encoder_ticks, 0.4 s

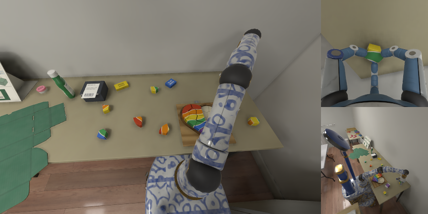R joints 25 52 -18 44 14 87 -78, 579 -318 24, -1 0 -100, 76 65 0, 35, tips 0 -27 133, 21 12 133, -21 12 132. Torso joints 242. Base. Camera 13 146 535, 59 -4 -81, -6 -100 0
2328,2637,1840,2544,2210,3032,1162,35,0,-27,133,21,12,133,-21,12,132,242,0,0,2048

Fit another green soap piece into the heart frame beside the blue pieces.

2291,2525,1809,2657,2207,3035,1298,20,0,-21,130,14,8,129,-15,8,129,242,0,0,2048
